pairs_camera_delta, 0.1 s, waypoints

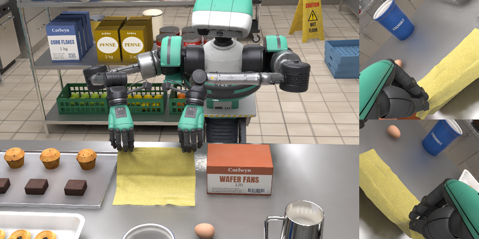R -164 89 1398, 3 89 45, 22 43 -88, 0, tips 16 40 125, 23 52 126, 4 50 126, -13 47 122, -28 49 110. L 21 90 1382, 2 89 45, 26 -44 86, 0, tips 15 -40 126, 21 -52 126, 4 -50 126, -13 -47 122, -28 -49 109. Camera 872, -4 -88 -48

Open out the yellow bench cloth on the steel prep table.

R: position x=+5 y=+11 z=+60 rotation rx=+5.2 ry=-0.6 rz=+0.9 thumb thumb_x=+1 thumb_y=+14 thumb_z=-5 index index_x=-2 index_y=-10 index_z=-3 middle middle_x=+0 middle_y=-3 middle_z=-1 ring ring_x=+0 ring_y=+1 ring_z=+0 little little_x=+0 little_y=+0 little_z=+0 | L: position x=+6 y=+11 z=+60 rotation rx=+5.5 ry=+0.6 rz=-1.5 thumb thumb_x=+1 thumb_y=-18 thumb_z=-5 index index_x=-1 index_y=+11 index_z=-4 middle middle_x=+0 middle_y=+5 middle_z=-2 ring ring_x=+0 ring_y=-1 ring_z=+0 little little_x=+0 little_y=-1 little_z=+0
